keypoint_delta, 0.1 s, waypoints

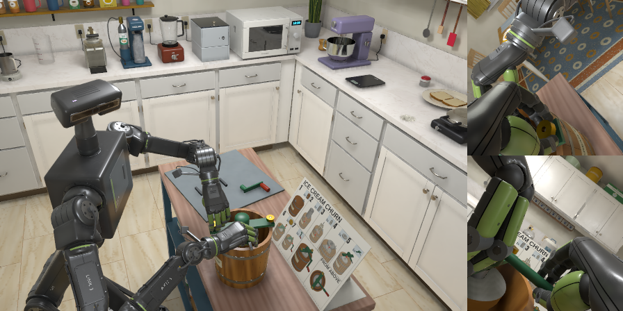R 59 909 931, 60 71 37, 60 -71 37, 7, tips 16 35 124, 21 60 125, 4 54 125, -12 52 122, -28 54 109. L -60 912 1004, 3 100 -1, -29 2 96, 18, tips 15 -31 124, 21 -63 125, 4 -65 125, -13 -58 122, -28 -60 109. Base. Camera 1946, 1 54 84, 100 -1 0

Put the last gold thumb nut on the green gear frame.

R500500500504496502496505497t499517494i499489497m500495497r500500500l500500500 L501502501505499486492500513t501482494i500512497m501509497r500500500 B500500500
